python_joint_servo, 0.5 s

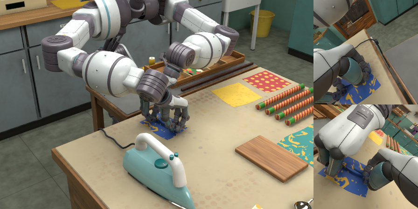R joints -51 129 88 70 128 -81 -76, 829 -329 21, -1 1 -100, -6 100 1, 0, tips 22 52 150, 30 70 153, 6 65 152. L joints 117 1 -75 76 87 -66 -15, 719 -339 20, 0 -1 -100, -5 100 -1, 0, tips 21 -51 151, 31 -68 154, 6 -64 152. Torso joints 275. Base. Camera 1708 -1092 808, -68 53 -51, 61 79 0
right.servo_j([-0.891, 2.260, 1.539, 1.220, 2.237, -1.422, -1.335])
right.gripper.move(0.000)
right.move_thumb(0.022, 0.052, 0.150)
right.move_index(0.030, 0.070, 0.153)
right.move_middle(0.006, 0.065, 0.152)
left.servo_j([2.045, 0.011, -1.302, 1.330, 1.513, -1.156, -0.267])
left.gripper.move(0.000)
left.move_thumb(0.021, -0.051, 0.151)
left.move_index(0.031, -0.068, 0.154)
left.move_middle(0.006, -0.064, 0.152)
torso.move(0.275)
base.move(0.000, 0.000, 0.000)

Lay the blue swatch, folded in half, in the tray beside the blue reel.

right.servo_j([-0.862, 2.256, 1.540, 1.228, 2.242, -1.436, -1.309])
right.move_thumb(0.023, 0.066, 0.145)
right.move_index(0.029, 0.056, 0.148)
right.move_middle(0.006, 0.063, 0.151)
left.servo_j([2.075, 0.013, -1.298, 1.334, 1.536, -1.168, -0.257])
left.move_thumb(0.023, -0.067, 0.145)
left.move_index(0.029, -0.054, 0.149)
left.move_middle(0.007, -0.061, 0.151)
torso.move(0.274)
